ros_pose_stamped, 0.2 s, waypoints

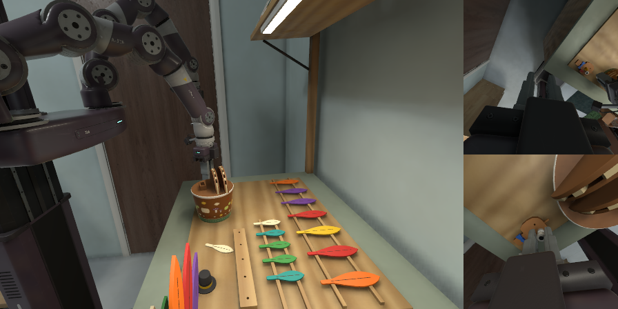R 399 145 96, -1 -2 -100, -47 -88 3, 16. L 345 414 290, 1 0 -100, 39 -92 0, 24. Base. Camera 474 -621 413, 2 96 -30, 100 -5 -6
right_pose: {position: {x: 0.3990, y: 0.1448, z: 0.0957}, orientation: {x: 0.970, y: -0.242, z: -0.005, w: 0.012}}
right_gripper: {position: 0.0157}
left_pose: {position: {x: 0.3452, y: 0.4141, z: 0.2902}, orientation: {x: -0.980, y: -0.200, z: -0.005, w: 0.001}}
left_gripper: {position: 0.0239}
base: {forward: 0.0000, left: 0.0000, turn_left: 0.000}

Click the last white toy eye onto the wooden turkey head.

right_pose: {position: {x: 0.4036, y: 0.1586, z: 0.0596}, orientation: {x: 0.966, y: -0.259, z: -0.005, w: 0.003}}
right_gripper: {position: 0.0000}
left_pose: {position: {x: 0.3454, y: 0.4140, z: 0.2901}, orientation: {x: -0.980, y: -0.200, z: -0.005, w: 0.000}}
base: {forward: 0.0000, left: 0.0002, turn_left: 0.000}
